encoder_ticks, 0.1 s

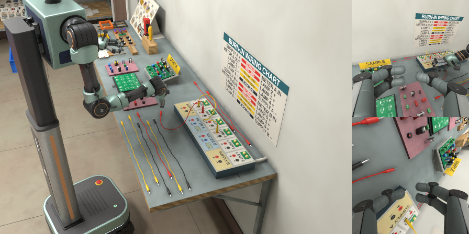R joints -4 2 98 34 -66 -57, 507 -132 120, 46 49 -74, 45 59 67, 18, tips 0 -19 129, 12 17 131, -12 17 131. L joints -32 21 139 48 -38 60, 423 148 323, 77 -54 -33, -57 -82 0, 18, tips 0 18 130, 12 -17 130, -12 -17 130. Torso joints 870. Base. Camera -381 -1540 1197, 46 67 -59, 82 -57 0
2008,2070,3163,2439,1298,1404,18,0,-19,129,12,17,131,-12,17,131,1686,2287,3627,2593,1612,2726,18,0,18,130,12,-17,130,-12,-17,130,870,0,0,2048

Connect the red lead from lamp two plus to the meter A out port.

2021,2056,3128,2424,1286,1158,19,0,-19,129,12,18,130,-12,17,131,1686,2287,3627,2593,1611,2726,19,0,19,129,12,-17,131,-12,-17,131,870,0,0,2048
